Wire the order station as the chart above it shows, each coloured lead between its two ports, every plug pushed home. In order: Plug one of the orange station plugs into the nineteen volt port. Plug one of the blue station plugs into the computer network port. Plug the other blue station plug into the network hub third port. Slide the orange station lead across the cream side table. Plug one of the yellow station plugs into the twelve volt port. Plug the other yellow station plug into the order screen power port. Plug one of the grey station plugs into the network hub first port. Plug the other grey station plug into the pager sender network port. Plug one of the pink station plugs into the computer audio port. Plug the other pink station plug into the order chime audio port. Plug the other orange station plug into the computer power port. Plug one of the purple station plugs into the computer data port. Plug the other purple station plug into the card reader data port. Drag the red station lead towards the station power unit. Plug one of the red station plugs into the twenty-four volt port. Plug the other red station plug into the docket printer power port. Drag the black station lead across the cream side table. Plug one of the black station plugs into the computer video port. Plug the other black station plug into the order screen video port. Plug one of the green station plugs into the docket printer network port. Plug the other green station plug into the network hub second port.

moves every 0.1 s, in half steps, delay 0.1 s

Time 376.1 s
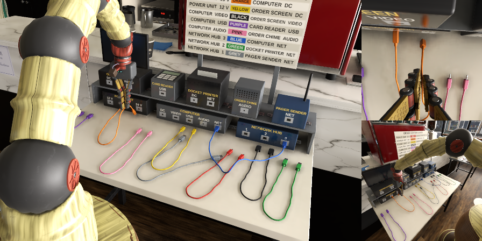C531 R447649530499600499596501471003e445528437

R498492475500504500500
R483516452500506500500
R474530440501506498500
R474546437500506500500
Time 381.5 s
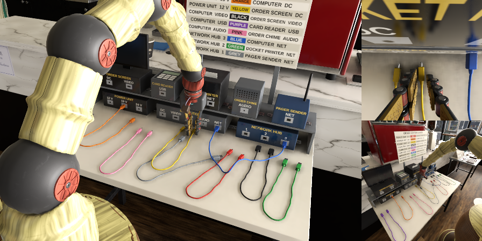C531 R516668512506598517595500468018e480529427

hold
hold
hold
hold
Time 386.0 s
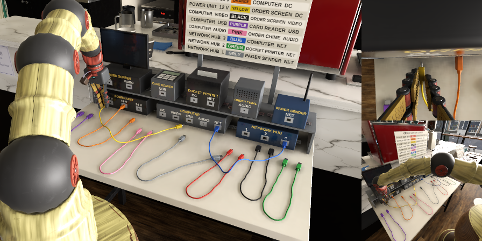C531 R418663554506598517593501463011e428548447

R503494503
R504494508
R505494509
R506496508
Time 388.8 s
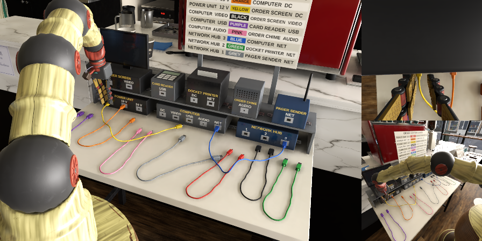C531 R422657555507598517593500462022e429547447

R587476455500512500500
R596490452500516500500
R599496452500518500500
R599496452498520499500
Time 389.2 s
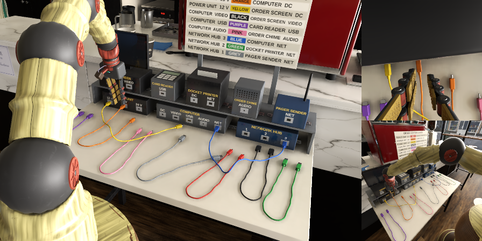C531 R440654546508598517589501454022e437536442

R599496452498522499500
R598494454498522499500
R598496454500522500500
R598496454500522500500
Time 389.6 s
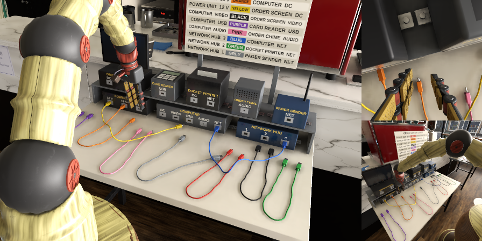C531 R460654537510598515581500441036e447530437

R599496452498520499500
R599496452498520499500
R599496455498518499500
R594498456500516500500
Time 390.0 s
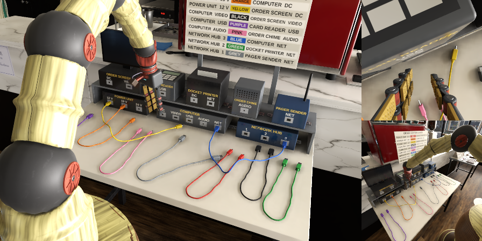C531 R480654528512598513572501430036e456526433

R586502459501514498500
R566506467500510497500
R543510479498506499500
R521510487498504499500
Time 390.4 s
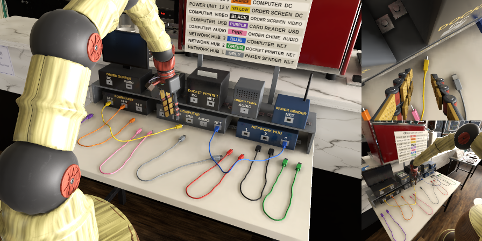C531 R495655521513598513566501425036e464524429

hold
hold
hold
hold
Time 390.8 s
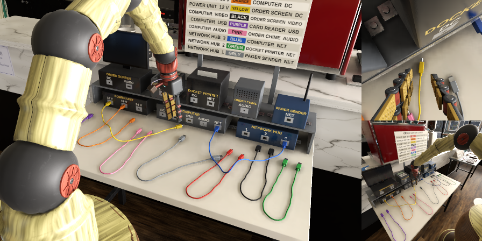C531 R498657520514598512564500424036e466525429

R504510501500492500489
R509524505500486500500
R511538506500482500500
R509540505502480501500
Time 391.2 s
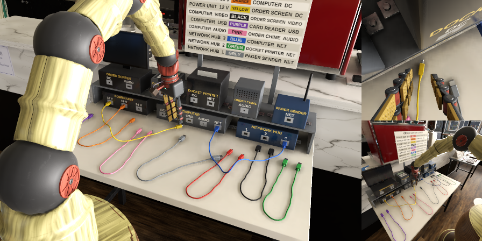C531 R499660521513598512569499428036e466527431

R504536501503486500500
R501526498
R497512497
R498502496500500500500
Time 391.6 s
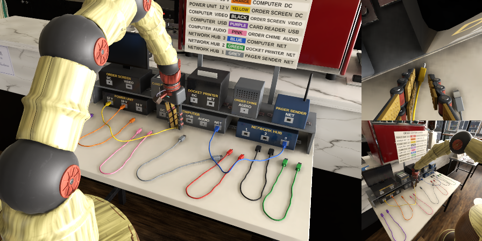C531 R500667522512598514575500433025e468532433

hold
R500498497500500500475
hold
hold
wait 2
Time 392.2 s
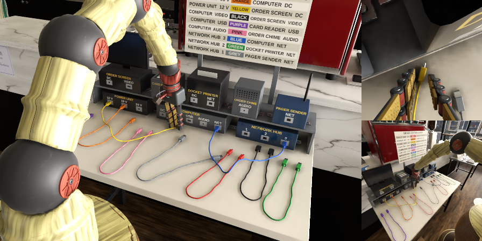C531 R499668522512598514575500433025e468532433

hold
hold
hold
hold
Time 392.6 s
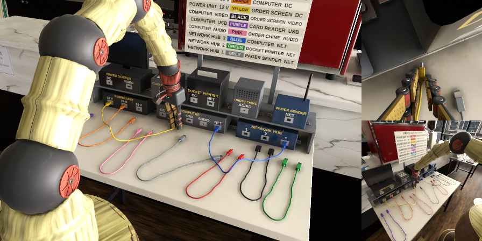C531 R499668522512598514575500433012e468532433

hold
hold
hold
R498480490
R497458482
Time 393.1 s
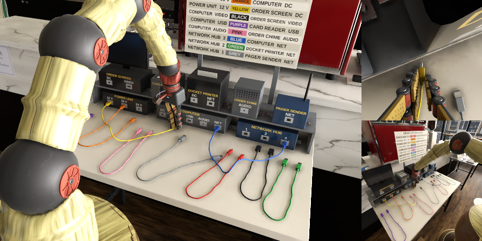C531 R499668522512598514575500433011e468532433

R493428471500498500500
R491410461500496500500
R486398457500494500500
R480396455499492502500
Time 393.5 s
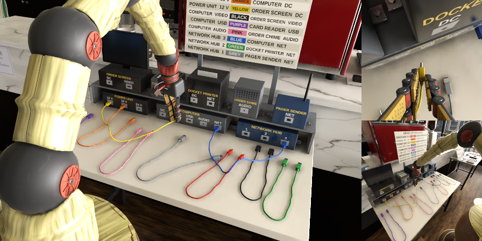C531 R498654516512598515576500435011e466522426

R462402458499492502500
R441416462497492500500
R415438471497490500500
R397458480497490500500
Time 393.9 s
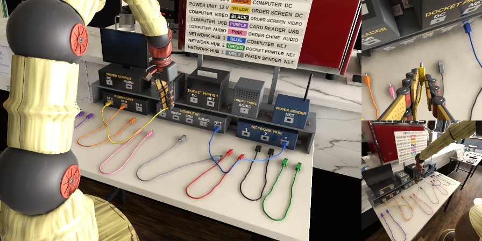C531 R491638509512598516579501439011e461508414

R388474485499490502500
R388482488499488502500
R387486495499488502500
R388488506499488502500
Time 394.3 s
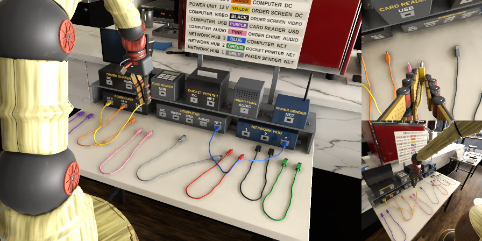C531 R467631505511598516584500446011e451502409

R392492525500488503500
R397496542500488503500
R407498563500488503500
R415502575502488501500
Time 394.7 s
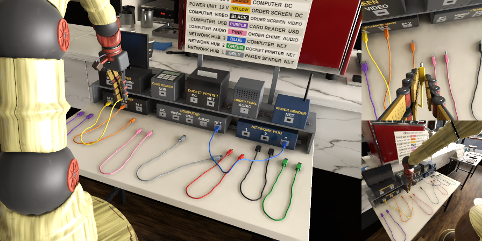C531 R445630512509598516588500453011e442503411

R421504580502490501500
R421502580502490501500
R424502580502490501500
R425504581503492500500
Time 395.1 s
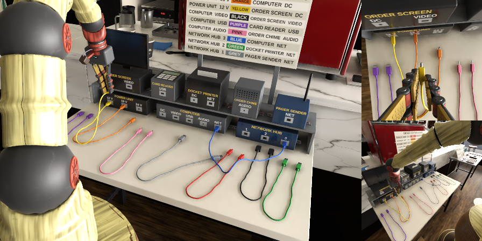C531 R428632529507598516591500459011e435513423

R435510576503494500500
R451514571502494501500
R482518563
R508518556503498503500
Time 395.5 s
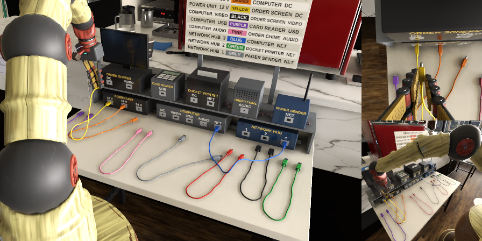C531 R417634543507598516593499463011e428526435

R520512542
R515502528
R508496512
R503494503
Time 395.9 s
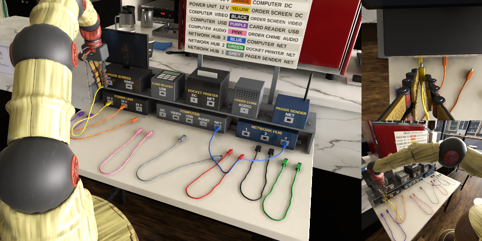C531 R419638553506598516593501464011e429535441

R503496497501500498500
hold
R500496497
R500496497
R502496501
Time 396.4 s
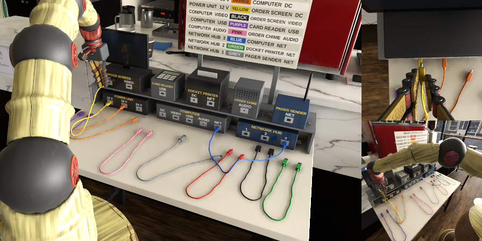C531 R419638554506598517593500464011e429535442

R503496505
R505496509
R505494509
R505494509
